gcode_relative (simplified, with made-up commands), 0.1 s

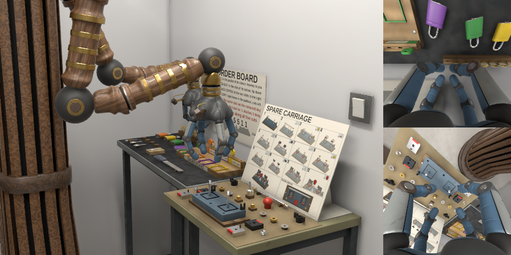R 374 -303 184, 0 0 -100, 10 100 0, 78, tips 0 -49 179, 49 0 179, 0 48 179, -48 0 179. L 712 369 101, 18 -1 -98, -69 72 -13, 24, tips 0 22 179, 22 0 179, 0 -22 178, -22 0 179. Base. Camera -354 -1538 598, 46 86 -23, 88 -47 0

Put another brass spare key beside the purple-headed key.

T1 G91 G1 X0.1 Y0.3 Z0.1 A0.0 B0.0 C0.0 S78.4
T2 G91 G1 X1.8 Y9.3 Z-11.0 A0.0 B0.0 C0.0 S23.7
